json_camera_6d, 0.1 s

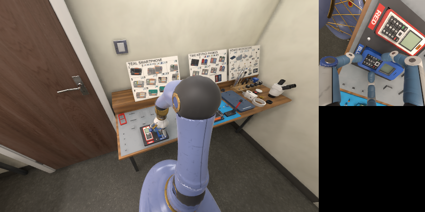R 11 173 715, -1 74 67, -34 -64 69, 50, tips 0 -32 138, 30 15 138, -30 15 138. Base. Camera 648, 0 -72 -69
{"arm": {"position": [0.011, 0.173, 0.715], "rotation": [-0.940, 0.222, -0.259, -0.341, -0.635, 0.693], "gripper": 0.050, "thumb": [0.000, -0.032, 0.138], "index": [0.030, 0.015, 0.138], "middle": [-0.030, 0.015, 0.138]}, "base": [0.000, 0.000, 0.000]}

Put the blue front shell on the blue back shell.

{"arm": {"position": [0.011, 0.177, 0.719], "rotation": [-0.942, 0.213, -0.258, -0.334, -0.640, 0.692], "gripper": 0.035, "thumb": [0.000, -0.032, 0.138], "index": [0.026, 0.015, 0.137], "middle": [-0.026, 0.015, 0.137]}, "base": [0.000, 0.000, 0.000]}
